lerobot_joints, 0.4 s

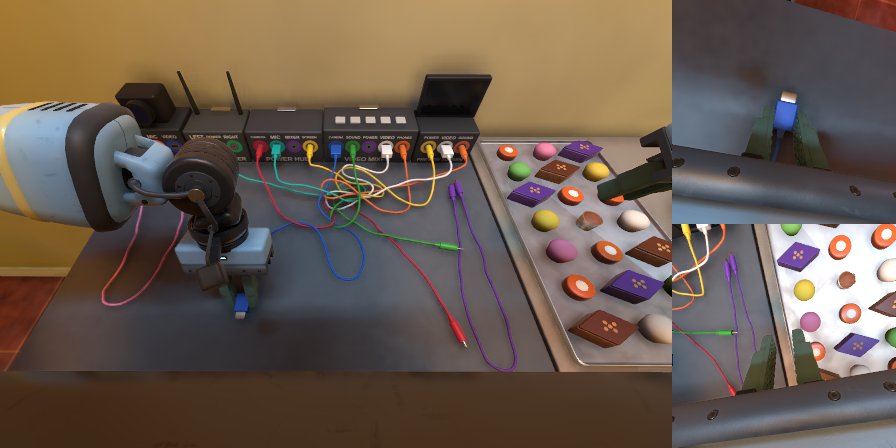R joints 147 80 -97 133 92 -90 53, 414 -346 185, 35 1 -94, 0 -100 0, 19. L joints 125 39 -109 122 -73 78 78, 340 147 15, -34 0 -94, 0 100 0, 21. Torso joints 388. Base. Head 0 55. Camera 193 1 430, 57 0 -82, 0 -100 0
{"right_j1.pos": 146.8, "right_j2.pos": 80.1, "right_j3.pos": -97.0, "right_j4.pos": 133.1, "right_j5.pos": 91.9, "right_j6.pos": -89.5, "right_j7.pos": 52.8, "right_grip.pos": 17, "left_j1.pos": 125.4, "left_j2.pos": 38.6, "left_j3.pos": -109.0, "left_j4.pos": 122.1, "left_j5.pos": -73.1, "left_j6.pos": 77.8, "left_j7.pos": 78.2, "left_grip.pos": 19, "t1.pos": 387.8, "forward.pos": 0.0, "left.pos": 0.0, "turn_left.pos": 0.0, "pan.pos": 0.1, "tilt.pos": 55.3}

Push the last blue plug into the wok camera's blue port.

{"right_j1.pos": 146.9, "right_j2.pos": 80.1, "right_j3.pos": -96.9, "right_j4.pos": 133.1, "right_j5.pos": 91.9, "right_j6.pos": -89.5, "right_j7.pos": 52.9, "right_grip.pos": 17, "left_j1.pos": 126.9, "left_j2.pos": 39.1, "left_j3.pos": -107.5, "left_j4.pos": 122.7, "left_j5.pos": -70.9, "left_j6.pos": 79.1, "left_j7.pos": 78.3, "left_grip.pos": 0, "t1.pos": 387.8, "forward.pos": 0.1, "left.pos": -0.1, "turn_left.pos": 0.0, "pan.pos": 0.0, "tilt.pos": 55.2}
